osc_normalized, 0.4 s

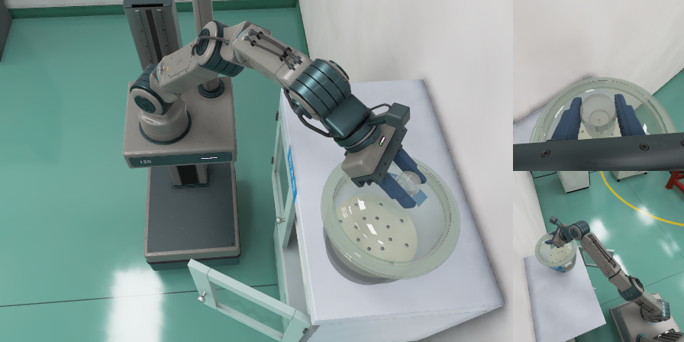R 590 485 1475, 48 67 -56, 82 -58 1, 39. Camera 875 201 2068, -49 6 -87, 8 100 2

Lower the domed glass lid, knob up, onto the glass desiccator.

[0.002, 0.005, -0.018, -0.007, -0.003, -0.001, -0.39]
